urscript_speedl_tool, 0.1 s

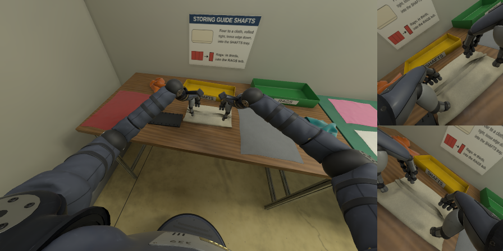R 184 459 503, -18 98 6, 1 -6 100, 61, tips 15 9 125, 21 85 125, 4 85 126, -13 86 122, -28 88 109. L 36 459 535, 19 98 -3, -41 5 -91, 61, tips 15 -9 125, 21 -85 126, 4 -85 125, -13 -85 122, -28 -88 109. Base. Head 12 48. Camera 1365, 0 74 67, 100 0 0

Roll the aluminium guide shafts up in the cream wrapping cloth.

speedl(in_tool([0.000, 0.000, 0.000, 0.00, 0.00, 0.00]), a=5) # right
rq_move(17) # right
set_thumb([0.000, 0.000, 0.000]) # right
set_index([0.000, 0.000, 0.000]) # right
set_middle([0.000, 0.000, 0.000]) # right
set_ring([0.000, 0.000, 0.000]) # right
set_little([0.000, 0.000, 0.000]) # right
speedl(in_tool([0.000, 0.000, 0.000, 0.00, 0.00, 0.00]), a=5) # left
rq_move(19) # left
set_thumb([0.000, 0.000, 0.000]) # left
set_index([0.000, -0.019, 0.002]) # left
set_middle([0.000, 0.000, 0.000]) # left
set_ring([0.000, 0.000, 0.000]) # left
set_little([0.000, 0.000, 0.000]) # left
set_base([0.000, 0.000, 0.00])
set_head([0.00, 0.00])
